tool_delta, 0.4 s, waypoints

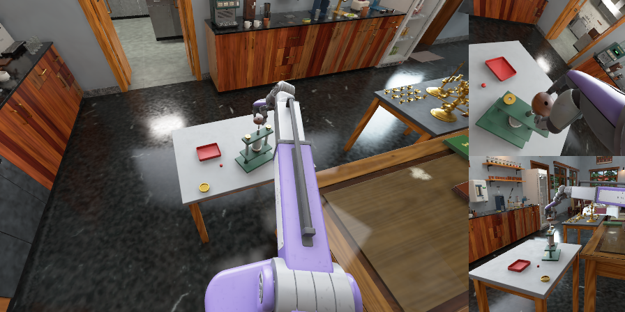R 121 609 771, 1 100 -1, -56 1 83, 24, tips 15 15 122, 16 77 123, 6 32 76, -8 29 69, -17 30 59. Base. Head -12 49. Camera 920, 0 75 66, 100 0 0

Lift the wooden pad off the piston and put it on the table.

R583488528500500500485t501517497i501483498m500499495r500500496l500501498 B500500500
